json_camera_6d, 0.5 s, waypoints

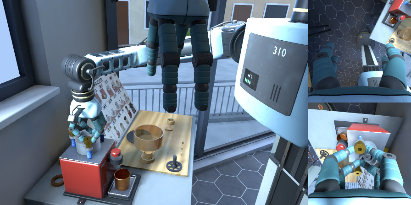R -198 101 683, -2 86 51, -99 -7 9, 18, tips 18 -16 130, 19 17 131, -19 5 126, -19 -5 126. L 25 -30 307, -3 91 42, -17 -42 89, 112, tips 19 66 131, 19 -66 131, -19 -66 131, -19 66 131. Base. Camera 605, 3 -91 -42
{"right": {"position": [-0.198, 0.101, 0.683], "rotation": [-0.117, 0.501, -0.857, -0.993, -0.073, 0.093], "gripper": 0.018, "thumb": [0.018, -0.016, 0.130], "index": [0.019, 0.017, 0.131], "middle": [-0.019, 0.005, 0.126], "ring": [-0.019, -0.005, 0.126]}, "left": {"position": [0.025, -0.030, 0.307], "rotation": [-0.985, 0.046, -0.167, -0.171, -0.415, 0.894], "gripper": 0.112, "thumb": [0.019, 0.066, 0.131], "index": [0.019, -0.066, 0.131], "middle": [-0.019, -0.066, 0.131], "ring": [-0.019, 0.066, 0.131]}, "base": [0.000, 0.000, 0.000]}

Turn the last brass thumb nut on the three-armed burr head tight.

{"right": {"position": [-0.183, 0.107, 0.670], "rotation": [-0.975, 0.155, -0.160, -0.211, -0.411, 0.887], "gripper": 0.003, "thumb": [0.019, 0.002, 0.122], "index": [0.019, -0.013, 0.116], "middle": [-0.019, -0.010, 0.118], "ring": [-0.019, 0.011, 0.117]}, "left": {"position": [0.025, -0.030, 0.306], "rotation": [-0.985, 0.045, -0.168, -0.171, -0.415, 0.893], "gripper": 0.112, "thumb": [0.019, 0.066, 0.131], "index": [0.019, -0.066, 0.131], "middle": [-0.019, -0.066, 0.131], "ring": [-0.019, 0.066, 0.131]}, "base": [0.000, 0.000, 0.000]}
